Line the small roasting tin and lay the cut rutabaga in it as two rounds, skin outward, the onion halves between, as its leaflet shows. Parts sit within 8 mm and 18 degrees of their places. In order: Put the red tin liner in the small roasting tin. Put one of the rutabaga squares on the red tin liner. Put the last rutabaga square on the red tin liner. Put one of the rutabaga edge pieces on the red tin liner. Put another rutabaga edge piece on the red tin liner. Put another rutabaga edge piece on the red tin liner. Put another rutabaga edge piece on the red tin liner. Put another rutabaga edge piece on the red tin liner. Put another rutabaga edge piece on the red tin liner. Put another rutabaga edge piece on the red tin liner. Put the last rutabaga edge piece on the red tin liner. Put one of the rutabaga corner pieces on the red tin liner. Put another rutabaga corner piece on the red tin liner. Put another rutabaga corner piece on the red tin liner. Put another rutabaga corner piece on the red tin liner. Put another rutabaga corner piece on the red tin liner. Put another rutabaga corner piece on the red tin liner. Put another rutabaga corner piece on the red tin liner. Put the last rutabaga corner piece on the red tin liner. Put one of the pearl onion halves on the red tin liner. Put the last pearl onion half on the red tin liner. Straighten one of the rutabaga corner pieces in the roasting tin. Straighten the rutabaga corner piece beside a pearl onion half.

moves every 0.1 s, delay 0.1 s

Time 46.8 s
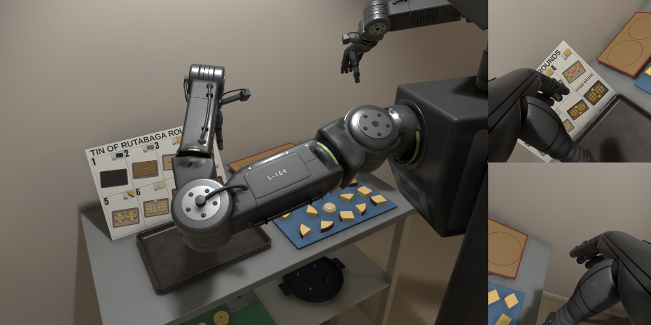C531 R578586521500600500484500599081t513490603i518589604m503590605r489590602l476588586e654534473 L478600450506600501529499404081t513510603i518411604m503410605r489410602l476412586e482588359

L474554503499478489500e509537506
L479563507499477488500e511542511
L486572513498478487500e513546516
L497579520497479486500e515549523
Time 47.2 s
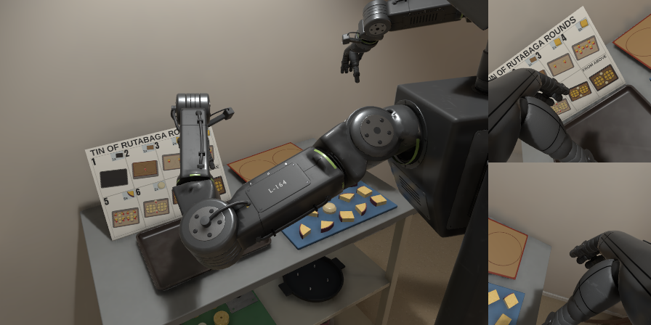C531 R578586520500600500484500599081t513490603i518589604m503590605r489590602l476588586e655534473 L469616451519598503551493414081t513510603i518411604m503410605r489410602l476412586e485599360

L509583529496482487500e517551532
L524585538495485488500e519550540
L538582548494489491500e520547548
L552576558495493494500e521542555
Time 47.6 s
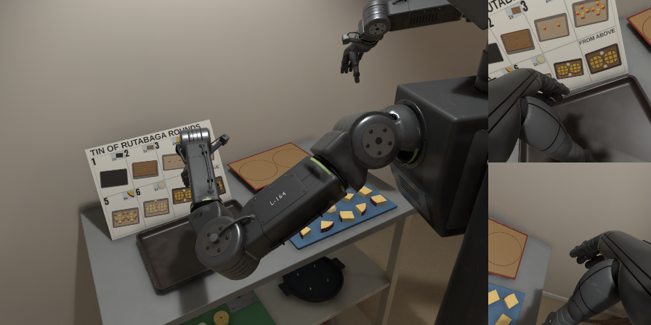C531 R578586521500600500484500599081t513490603i518589604m503590605r489590602l476588586e655534473 L468640458532595504565481426081t513510603i518411604m503410605r489410602l476412586e490615370

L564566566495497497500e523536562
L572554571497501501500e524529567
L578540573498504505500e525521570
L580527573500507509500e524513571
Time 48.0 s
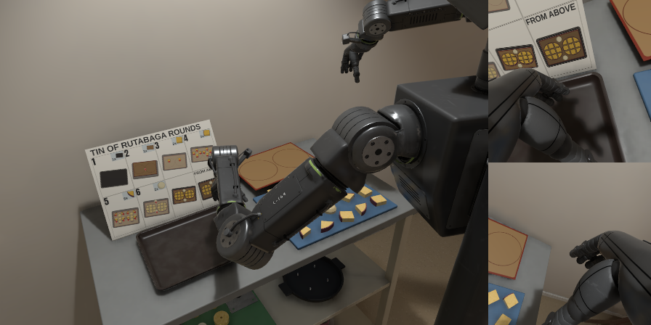C531 R578586521500600500484500599081t513490603i518589604m503590605r489590602l476588586e655534473 L488667480539592500569471433081t513510603i518411604m503410605r489410602l476412586e497628389

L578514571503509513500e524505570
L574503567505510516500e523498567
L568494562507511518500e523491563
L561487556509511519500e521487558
